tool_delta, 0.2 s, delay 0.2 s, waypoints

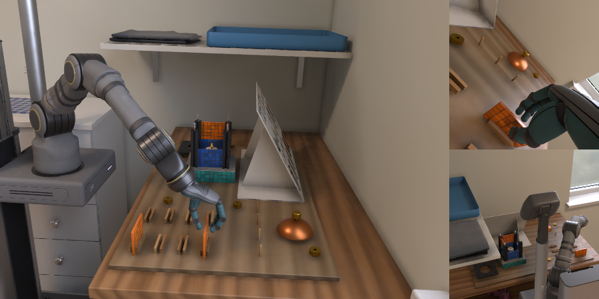R -26 472 801, 0 100 0, 100 0 -4, 18, tips 13 24 104, 20 55 105, 5 54 105. Base. Camera 1344, 1 34 94, 100 -3 0

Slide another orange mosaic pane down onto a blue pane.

R500500510500500499488t500505500i500495500m500492500
